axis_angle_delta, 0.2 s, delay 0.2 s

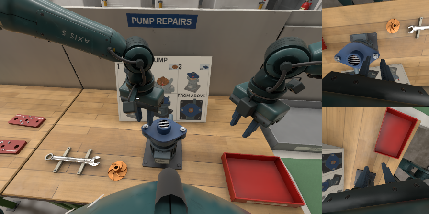R 367 -214 205, -1 0 -100, -88 -47 1, 36. L 395 69 192, -1 0 -100, 34 94 0, 28. Base. Head 3 45. Camera 111 4 531, 71 4 -70, 5 -100 0

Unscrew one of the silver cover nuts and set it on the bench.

right position: 0.0 0.0 0.0
left position: -0.3 0.0 -2.4; rotation: 0.00 0.00 1.00 18.0
head: 0.0 -0.1
